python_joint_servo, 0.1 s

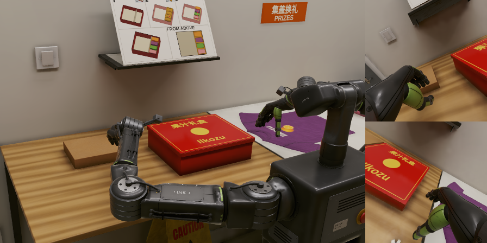R joints 119 60 -98 112 87 -69 58, 487 -207 118, -1 23 -97, 100 2 0, 95, tips 15 -8 124, 21 102 125, 4 102 125, -13 102 122, -28 101 104. L joints 91 64 -79 92 70 -46 41, 625 318 95, 35 -24 -91, -94 -5 -35, 30, tips 15 -24 124, 21 -69 125, 4 -70 125, -12 -71 121, -28 -73 109. Torso joints 264. Base. Camera -619 845 731, 79 -48 -37, -50 -86 4
right.servo_j([2.081, 1.051, -1.712, 1.955, 1.526, -1.200, 1.018])
right.gripper.move(0.095)
right.move_thumb(0.015, -0.008, 0.124)
right.move_index(0.021, 0.102, 0.125)
right.move_middle(0.004, 0.102, 0.125)
right.move_ring(-0.013, 0.102, 0.122)
right.move_little(-0.028, 0.101, 0.104)
left.servo_j([1.597, 1.112, -1.379, 1.610, 1.223, -0.809, 0.709])
left.gripper.move(0.030)
left.move_thumb(0.015, -0.024, 0.124)
left.move_index(0.021, -0.069, 0.125)
left.move_middle(0.004, -0.070, 0.125)
left.move_ring(-0.012, -0.071, 0.121)
left.move_little(-0.028, -0.073, 0.109)
torso.move(0.264)
base.move(0.000, 0.000, 0.000)

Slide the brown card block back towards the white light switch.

right.servo_j([2.127, 1.051, -1.724, 2.030, 1.520, -1.260, 1.047])
right.gripper.move(0.096)
right.move_index(0.021, 0.103, 0.125)
right.move_ring(-0.013, 0.103, 0.122)
right.move_little(-0.028, 0.102, 0.103)
left.servo_j([1.572, 1.143, -1.386, 1.631, 1.129, -0.745, 0.717])
left.gripper.move(0.021)
left.move_thumb(0.015, -0.028, 0.124)
left.move_index(0.021, -0.064, 0.125)
left.move_middle(0.004, -0.065, 0.125)
left.move_ring(-0.012, -0.067, 0.121)
left.move_little(-0.028, -0.068, 0.109)
